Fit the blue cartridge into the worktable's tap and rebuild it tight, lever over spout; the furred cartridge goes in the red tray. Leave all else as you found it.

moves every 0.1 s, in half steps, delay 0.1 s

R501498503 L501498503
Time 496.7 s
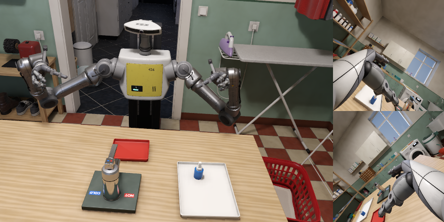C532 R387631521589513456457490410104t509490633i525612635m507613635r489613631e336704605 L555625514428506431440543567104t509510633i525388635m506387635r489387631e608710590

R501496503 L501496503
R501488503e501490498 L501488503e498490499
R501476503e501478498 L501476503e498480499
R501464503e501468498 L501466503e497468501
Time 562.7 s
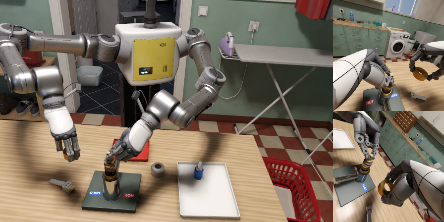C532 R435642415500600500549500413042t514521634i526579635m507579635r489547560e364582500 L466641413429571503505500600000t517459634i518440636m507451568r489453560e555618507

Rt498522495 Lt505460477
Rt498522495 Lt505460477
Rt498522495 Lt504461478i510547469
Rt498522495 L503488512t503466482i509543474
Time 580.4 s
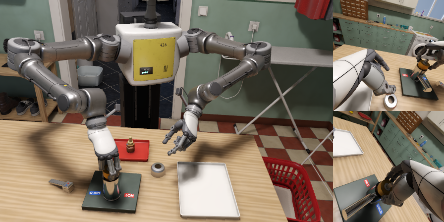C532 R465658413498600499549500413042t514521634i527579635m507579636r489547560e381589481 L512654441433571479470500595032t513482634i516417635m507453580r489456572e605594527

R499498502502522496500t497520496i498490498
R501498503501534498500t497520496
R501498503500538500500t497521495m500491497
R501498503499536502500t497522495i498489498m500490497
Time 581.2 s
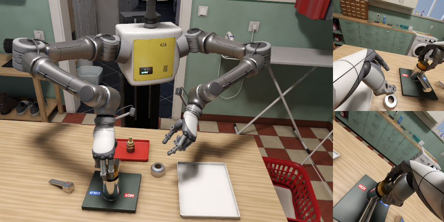C532 R465658413501600501493501400042t514521634i526579635m507578635r489547560e389587476 L512654442433571479470500595032t513482634i516417635m507453580r489456572e605594527

R504498502498618504500t497522495
R504498502501618503500t497522495
R504500502501616503500t497522495i499490498e612510464
R504500502501616503500t497522495e614492474
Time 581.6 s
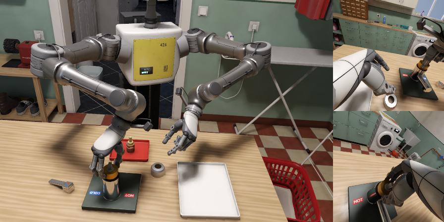C532 R465658413501600500422501438042t514520634i526578635m507578635r489547560e409589468 L512654442433571479470500595032t513482634i516417635m507453580r489456572e605594527

R504500502501616503500t497522495m500491498e612484482
R502500501501616503500t497522495e607488488
R502498501500616500500t497522495e595500490
R501498498498616499500t497522495e577520492
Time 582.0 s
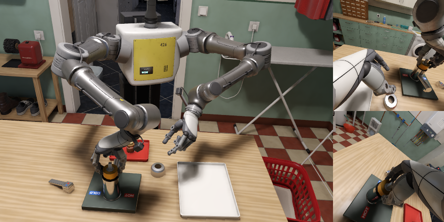C532 R465659414500600501401500515042t514520634i526578635m507578635r489547560e429586464 L512654442433571479470500595032t513482634i516417635m507453580r489456572e605594527

R501498498498616499500t497521495
R498498499498616499500t497521496e532560488
R498500499498616499500t496519496
R498498499498614499500t496519496i499490498e484546497
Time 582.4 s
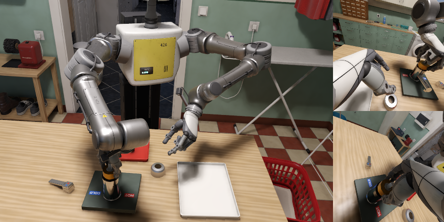C532 R465658414499600500445499583042t514521634i526579636m507579636r489547560e438592463 L512654442433571479470500595032t513482634i516417635m507453580r489456572e605594527

R496498500501580498500t496517496m500490497
R496498500501536498500t496517496
R496498503499508497500t496516496
Rt496517496
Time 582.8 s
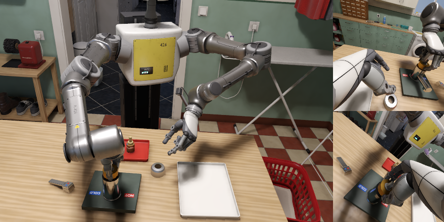C532 R466658413499600501497499600042t514521634i527580636m507580636r489547560e435597462 L512654442433571479470500595032t513482634i516417635m507453580r489456572e605594527

Rt496520496i498489498m500489497
Rt497522495i498488498
Rt497522495 Lt500502501i501497501m500500503
Rt497522496 Lt498509501i503488502m499497519
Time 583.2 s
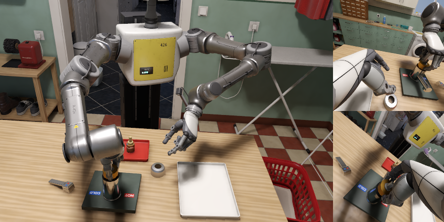C532 R465658413499600501498499600042t514521634i526579636m507579636r489547560e434597462 L512654442432571479470500595032t513482634i516417635m507453580r489456572e605594527

Rt497522495 Lt497519501i505479501m498482541
Rt497522495 Lt496523499i506478499m499447549
Rt497522495 Lt497518498i507484498m501445533
Rt496522495 Lm502459511
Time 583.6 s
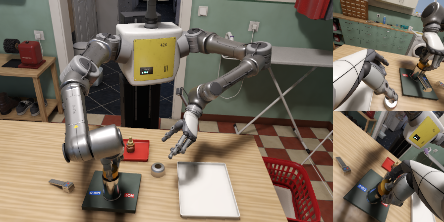C532 R465658413499600501498499600042t514521634i526579636m507579636r489547560e434597462 L512654442432571479470500595082t510504635i522393636m505419631r489456572e605594527

Rt496522495 Lm501479501
Rt496522495
Rt497518496i499490498m500490497 L500500504t500498500i500501500m500502500
R497496501t498508499i499496499m500496499 L502514514500494500500t501494501i500504501m500510500
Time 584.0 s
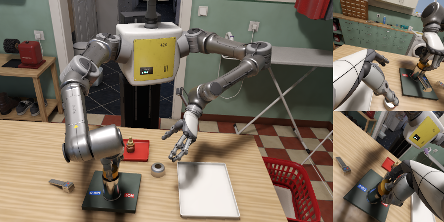C532 R465658413499600501498499600042t514521634i526579636m507579636r489547560e434597462 L512654442432571479470500595104t509510633i526388635m506388636r489456572e605594527

R497494501498498499500t500499500i500501500m500501500 L505532527500486500500t501491501i500507501m500511500
R498494504498492499500 L509554542500476500500t502490500i500509500m500504500
R498494504499486497500t500499500 L513566552500470500500t501497500i500510500m500504500
R500496504499468497500t500499500i500501500m500500499 L507570550500472500500t500498500i500502500
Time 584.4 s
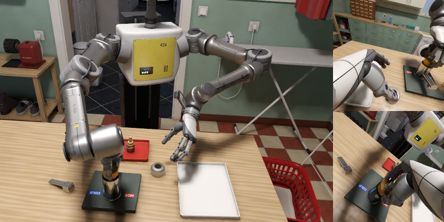C532 R465658413500600500494500600046t513519634i526581636m507581636r489547560e434596462 L514662447436571471459500591084t511499634i526398636m506398635r489456572e607602528

R501498503500446500500t500498500i500502500m500502500 L502568538498476499500t500498500i500502500
R503498504500420500500t499495500i500506500m500506500r500499502 L495562520500486500500t500495500i499500500r500500499
R503498504500398500500m500506500r500498505 L488550503500494500500t500501500i500498500
R502496505500386500500t500498500i499503500r500499506 L490528498t500499500i500500499
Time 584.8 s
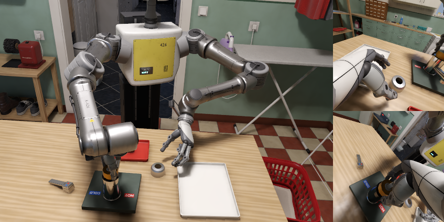C532 R465658413501600500452500588053t513516634i526585636m507586636r489546561e438593463 L514676453440571463447500585079t511496634i525401636m506401636r489456571e607617529

R499496506499384502500m499500500r500499506e500432513 Lt500496500i500501500m500502500
R499496506497384501500r500499505 Lt501485500i500506500m500507499r500500498
R502496505500384500500r500498504 Lt500501500i500501500m501500500r500500501
R501496503500384500500r500499503
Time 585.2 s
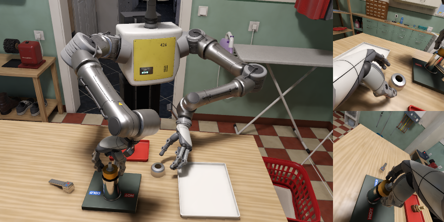C532 R465658413500600500403500524056t513515634i525587636m507587636r489544569e437578465 L513678452440571462447500584068t512489634i525403636m506405635r489456570e605620528

R501496503500386500500e452446522 Lm500496500
R500496504500386500500
R499496506500386500500
R500498504501386498500
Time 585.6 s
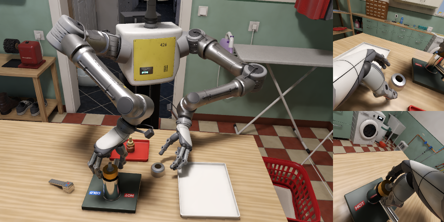C532 R465658413499600500417500444056t513515634i525587636m506587636r489543571e426567470 L513678452440571462447500585079t511496634i525402636m507402635r489456572e605620528

R498498504499386497500e406488531
R498498504499386497500
R498498504501386498500
R499498502501396498500
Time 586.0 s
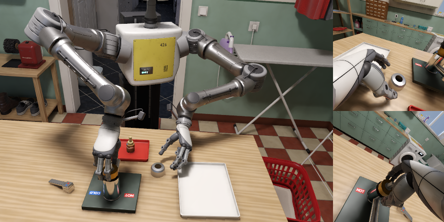C532 R466658414499600500485500401055t513515634i525587636m506587636r489543571e406563477 L513678452440571462447500585079t511496634i525402636m507401635r489456572e605620528

R497498501499410497500
R497496501500424496500
R498496499500452496500e468528507
hold
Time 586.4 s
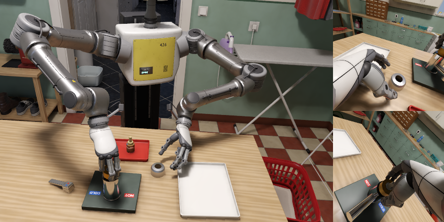C532 R465658414499600500546501411055t513515634i525587636m506587636r489543571e390569482 L513678452440571462446500584079t511496634i525402636m507401635r489456572e605620528

R502498501501498498500
R501498503
hold
hold
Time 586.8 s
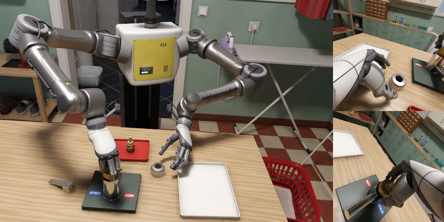C532 R465658414500600500549500413055t513515634i525587636m506587636r489543571e389570482 L513678452440571462446500584079t511496634i525402636m507401635r489456572e605620528

hold
hold
R499498502 L499498502
hold
hold
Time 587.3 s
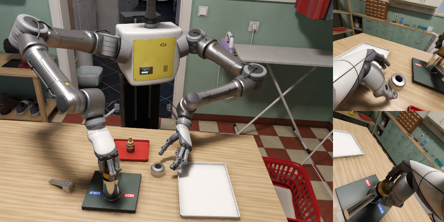C532 R465658414500600500549500413055t513515634i525587636m506587636r489543571e389571482 L513678452440571462447500584079t511496634i525402636m507401635r489456572e605620528

hold
Rt500503500i500497499m500496499
Rt501505500i500495499m500494499
R503498504500502500500i500495500
R503498504500510500500t501504500i500496500m500496500
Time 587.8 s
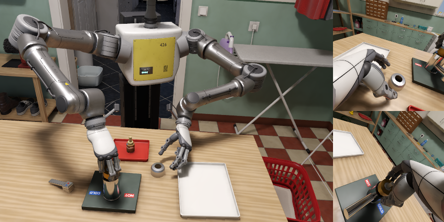C532 R465658413500600500549500413050t513518634i525584635m506583635r489543571e389571482 L513678452440571462446500584079t511496634i525402636m507401635r489456572e605620528

R502498505500536500500t501504500i500501500m500501500
R502498505500564500500t500507499i500496499m500497499
R503496504499590502500t502526493i499486497m500487496r500500497
R504496502499608502500t504541485i498476495m500478493
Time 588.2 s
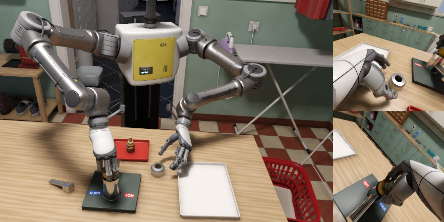C532 R465658414501600501527501404045t514522634i526583635m506582635r489543571e393567481 L513678452440571462446500584079t511496634i525402636m507401635r489456572e605620528

R504496502498616504500t505545481i497475493m499476491r500500497e611484461
R502496501498618504500t505546480i497474493m499476491r500500497
R502496501498618504500t505542484i497477494m499479493r500500497
R502496501501616503500t503536488i497481496m500483495r500500497e605524465
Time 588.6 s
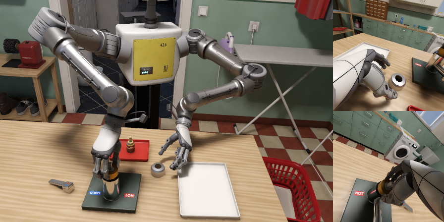C532 R465658414501600500450501413040t514523634i527580635m506579634r489544567e412563475 L513678452440571462446500584079t511496634i525402636m507401635r489456572e605620528

R502496501501616503500t502529492i497486498m500488497r500501497
R500496500499618502500t501521496i498491499m501492498r500501497
R500496500499618502500t501515497i499493499m501494498r500501497
R500496500500616500500t500511498i499495499m501496499r500501497
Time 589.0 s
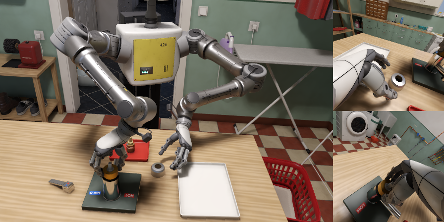C532 R465658414500600500402500478042t514522634i526580636m506579635r489544563e430569469 L513678452440571462446500584079t511496634i525402636m507401635r489456572e605620528

R500498500500616500500t500509498i499497499m500497499
R500498500500616500500t500507499m500497499r500501499
R497496501500616500500t501512498i499494499m500495499r500501500
R497496501500618500500t501519496i499490498m500491497r500501501
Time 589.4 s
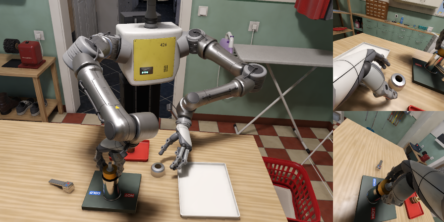C532 R465658413500600500418500557043t514521634i526581635m506580635r489545561e439583464 L513678452440571462446500584079t511496634i525402636m507401635r489456572e605620528

R497498501501618498500t502528492i498485497m500486495
R498498504501610498500t502529492i498484497m500485495
R496496503501570498500t502527493r500500499
R498496504501528498500t502526493i498485497
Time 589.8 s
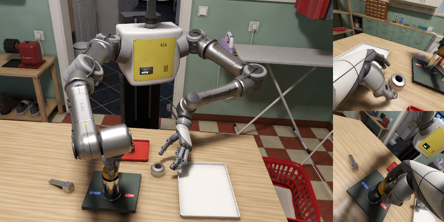C532 R465658413499600500485500599041t514523634i526580635m506580635r489546561e436596462 L513678452440571462446500584079t511496634i525402636m507401635r489456572e605620528

R498496504498506499500t502524494i498487497m500487496
Rt501521495i498488498m500488497
Rt501519496i498489498m500489497
R500498504500500500500t501518496
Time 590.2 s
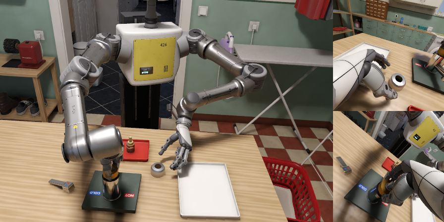C532 R465658413500600500498500600041t514523634i526580635m506580635r489546560e434597462 L513678452440571462446500584079t511496634i525402636m507401635r489456572e605620528

Rt501518496
Rt501518496
Rt501518496
Rt501518496
Rt501518496
Rt501518496
Rt500518496
Rt500518496i499490498m500490497
Rt500508499i499495500m500495499
R498496504498498499500t500499500i499500500m500499500
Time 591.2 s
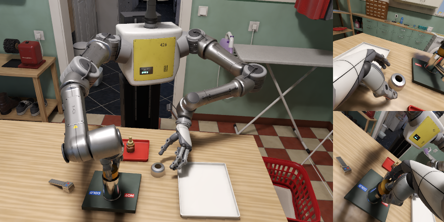C532 R465659413500600501498499600042t514522634i526581635m506580635r489546560e434597462 L513678452440571462446500584079t511496634i525402636m507401635r489456572e605620528

R498496504498494499500i500501500m500501500
R498496504500488500500
R500496504500472500500t500499500i500501500m500501500
R502498505500450500500t500499500
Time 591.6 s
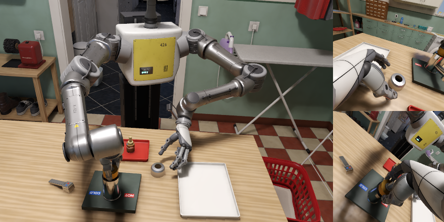C532 R465658413500600500491500600046t514521634i526582636m506583636r489546560e435597462 L513678452440571462446500584079t511496634i525402636m507401635r489456572e605620528

R502498505500426500500t499494500i500505500m500504500r500499501
R501498507499404502500m501505499r500498505
R502494505497390501500i500503500m501503500r500497507e518436509
R502494505500384500500t500499500r500498507
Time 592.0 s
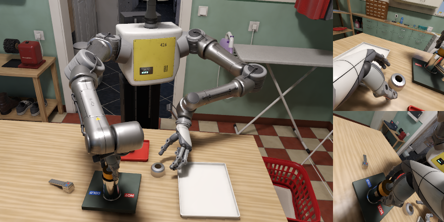C532 R465659413500600500439500579055t513516634i526587636m506587635r489545564e439591463 L513679452440571462446500584079t511496634i525402636m507401635r489456572e605620528

R499494506500384500500i500499500m500499500r500500506
R500496504499384502500r500500504
R500496504497384501500
R500498504500384500500e452444522
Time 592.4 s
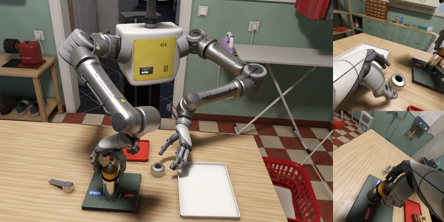C532 R465658413500600500400500507055t513515634i526586636m507587635r489543571e435576466 L513678452440571462447500585079t511496634i525402636m507401635r489456572e605620528

R500496504500386500500
R500496504500386500500
R500496504500386500500
R498498504501386498500
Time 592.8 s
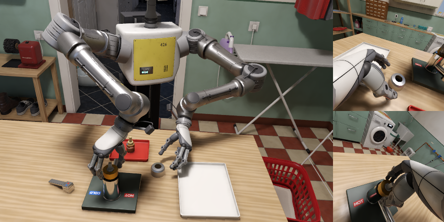C532 R465658414500600500428500431055t513515634i526586636m507587635r489543571e422565471 L513678452440571462447500585079t511496634i525402636m507401635r489456572e605620528

R498498504501386498500e403498532
R498498504499386497500
R498498504499394497500
R496498503501408498500
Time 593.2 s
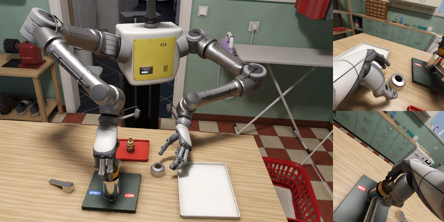C532 R465658414499600500502500400055t513515634i526586636m507587635r489543571e402564478 L513678452440571462447500584079t511496634i525402636m507401635r489456572e605620528

R498498499502418496500
R499498497500444496500
hold
hold
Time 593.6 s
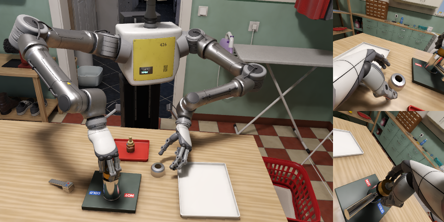C532 R465658414499600500549500413055t513515634i526586636m507587635r489543571e389571482 L513678452440571462446500584079t511496634i525402636m507401635r489456572e605620528

R501496503
Rt500501500i500499500m500499500
Rt501504500i500495500m500496500
Rt501505500i500495500m500495500
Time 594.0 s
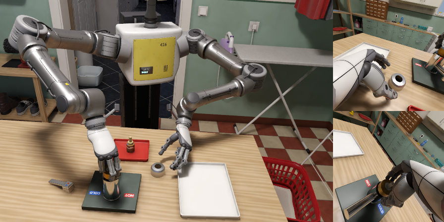C532 R465658414500600500549500413054t513516634i526586636m507586635r489543571e388571482 L513678452440571462446500584079t511496634i525402636m507401635r489456572e605620528

R501498503500502500500i500494500m500495500
R501498503500504500500t501504500i500499500m500495500
R502498505500526500500t500502500i500498500m500499500
R502498505502556501500t501520496i499488498m500490497r500500498e551464486
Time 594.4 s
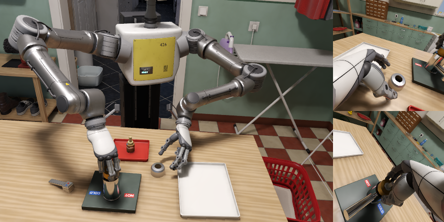C532 R465658413500600500546500411045t514520634i526582636m507581636r489543571e388571482 L513678452440571462446500584079t511496634i525402636m507401635r489456572e605620528

R503498504499586502500t504537488i497478494m499481493r500500497
R503496504498604504500t505544482i497473492m499476491r500500497
R503496504498614504500t504540485i497476494m500480493r500500497
R502496501499618502500t504538486i497478494r500500497e614492461
